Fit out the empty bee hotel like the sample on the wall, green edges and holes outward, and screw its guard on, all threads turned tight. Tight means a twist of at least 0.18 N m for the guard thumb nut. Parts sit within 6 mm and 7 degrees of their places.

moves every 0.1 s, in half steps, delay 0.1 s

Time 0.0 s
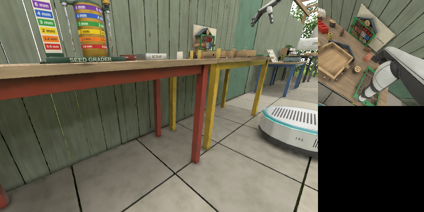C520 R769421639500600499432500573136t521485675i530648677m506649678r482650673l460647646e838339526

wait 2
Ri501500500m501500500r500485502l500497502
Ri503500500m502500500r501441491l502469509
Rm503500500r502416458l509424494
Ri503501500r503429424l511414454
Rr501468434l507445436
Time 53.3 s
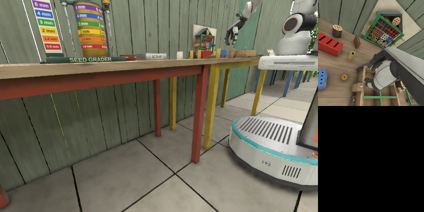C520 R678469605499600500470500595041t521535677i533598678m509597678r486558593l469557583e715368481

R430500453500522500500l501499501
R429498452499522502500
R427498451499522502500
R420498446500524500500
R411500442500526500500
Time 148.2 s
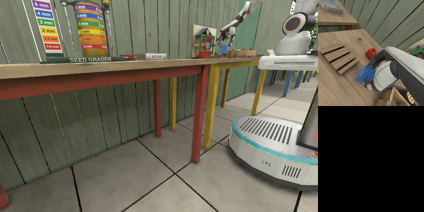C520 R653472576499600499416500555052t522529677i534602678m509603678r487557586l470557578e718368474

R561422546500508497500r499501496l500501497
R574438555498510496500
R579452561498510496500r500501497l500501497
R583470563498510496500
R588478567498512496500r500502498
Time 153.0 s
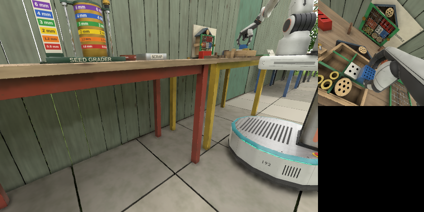C520 R725470629500600501439499579052t522529677i534602678m509603678r485561579l469559572e725374510

R501502498
R501518498
R504536498500500503500
R504544498
R503540500
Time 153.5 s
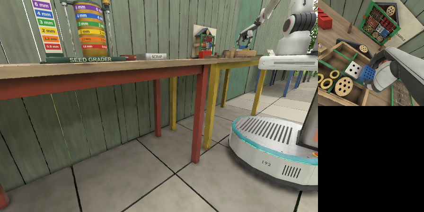C520 R726474629499600500439499579052t522529677i533603678m509603678r485561579l469559572e725375512

R500532500
R501520498
R500506497
R500500497
hold
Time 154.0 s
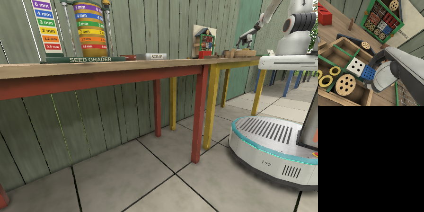C520 R726481629498600501439499579052t522529677i533603678m509603678r485561579l469559572e726376515

hold
Rt501516498i499492499m500492498
R501498498t501500500i500499500m500499500
Rt500499500i500501500m500501500
R501494498t500499500i500502500m500502500
R500476500500502500500t500499500i500502500m500502500
R500458500500506500500t500498500i500502500m500502500
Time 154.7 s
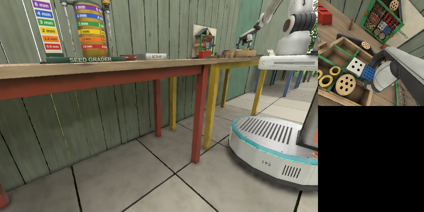C520 R726481629499600501439499579057t523527677i533605678m509605678r485561579l469559572e726376514

R504460505500516500500t499493500i500507500m500507500r500498505l501498504
R507474510500526500500t499494500i500506500l500498504
R508486513500534500500r501496506l501498508
R510488514501538498500r500499507l501498506
R510492514501538498500r500499506l501500504
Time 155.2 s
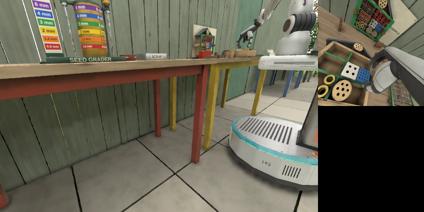C520 R728474631498600500455499589070t522521677i533612678m509612678r486558585l469557577e724374510

R511494515501538498500r500500506l500500502
R510496514501538498500r500500503l500500503
R508496516501538498500t500501500r500500503
R510496517501538498500
R510498517501538498500
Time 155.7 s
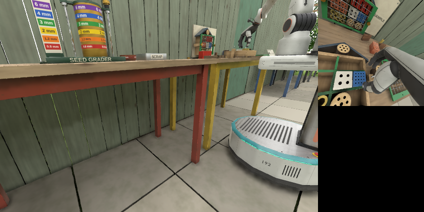C520 R731473636498600500490500600070t522520677i533612678m509612678r486557593l469556584e722373508

R511498515501540498500
R510498514501538498500
R510498514500538497500
R511500515500538497500
R511498515500538497500
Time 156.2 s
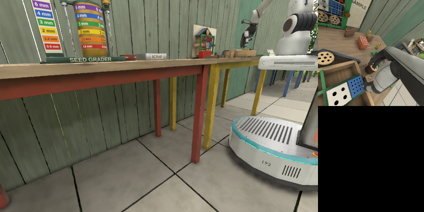C520 R734473640498600500527500596070t522521677i533612678m509612678r486557594l469556584e720374510

R510498514500538497500
R511498515500538497500
R511500515501538498500
R511500515501538498500
R511498515500538497500
